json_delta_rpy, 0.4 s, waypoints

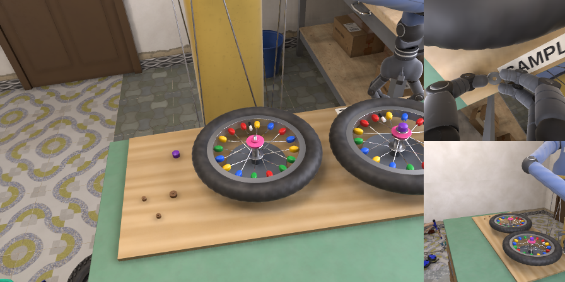R 534 375 14, 0 0 -100, -64 -77 0, 19, tips 0 -23 159, 15 19 160, -15 18 160. Camera 1359 -313 789, -74 9 -67, 22 97 -11

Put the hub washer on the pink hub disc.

{"arm": {"position": {"x": 2.4, "y": -9.6, "z": 22.9}, "rotation": {"roll": 0.0, "pitch": 0.0, "yaw": -0.1}, "grip": 0.03, "thumb": {"thumb_x": 0.0, "thumb_y": 4.5, "thumb_z": -2.1}, "index": {"index_x": 0.0, "index_y": -3.8, "index_z": -1.6}, "middle": {"middle_x": 0.0, "middle_y": -3.8, "middle_z": -1.6}}}
